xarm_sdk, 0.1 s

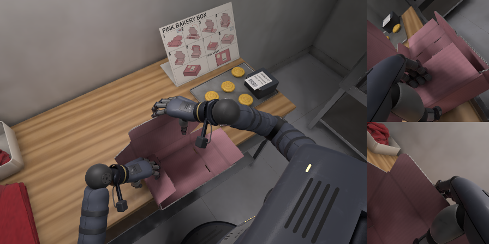R 497 -23 1090, 31 20 -93, 78 50 37, 96, tips 15 -12 123, 21 101 125, 4 106 126, -13 107 121, -28 104 102. L 428 119 910, 0 -8 -100, 3 100 -8, 49, tips 15 -15 124, 21 -78 125, 4 -79 125, -13 -80 122, -27 -82 109. Base. Camera 132 154 1728, 45 -29 -84, -54 -84 0
right.set_servo_cartesian([497.5, -23.2, 1089.9, 158.2, 0.1, 122.4])
right.set_gripper_position(850)
right.move_thumb(15.5, -12.2, 123.1)
right.move_index(20.6, 101.2, 125.1)
right.move_middle(4.1, 105.8, 125.8)
right.move_ring(-12.8, 106.9, 121.4)
right.move_little(-28.1, 104.4, 102.2)
left.set_servo_cartesian([428.4, 118.9, 909.9, -175.6, 0.2, 178.5])
left.set_gripper_position(435)
left.move_thumb(14.7, -14.7, 124.3)
left.move_index(21.2, -78.3, 125.4)
left.move_middle(3.6, -79.4, 125.1)
left.move_ring(-12.5, -79.9, 121.5)
left.move_little(-27.3, -81.5, 109.2)
base.move(0.0, 0.0, 0.0)

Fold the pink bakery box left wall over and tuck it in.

right.set_servo_cartesian([497.7, -23.9, 1089.7, 158.1, 0.1, 122.4])
right.move_thumb(15.5, -11.4, 123.4)
right.move_index(20.6, 96.2, 127.1)
right.move_middle(4.4, 105.2, 125.6)
right.move_ring(-12.8, 106.8, 121.4)
right.move_little(-27.9, 104.5, 102.2)
left.set_servo_cartesian([428.7, 118.2, 908.9, -175.7, 0.2, 178.5])
left.set_gripper_position(457)
left.move_thumb(14.9, -15.2, 124.7)
left.move_index(20.2, -83.2, 125.7)
left.move_middle(3.6, -79.6, 125.1)
left.move_ring(-12.5, -80.0, 121.5)
left.move_little(-27.3, -81.2, 109.2)
base.move(0.2, 0.0, 0.0)
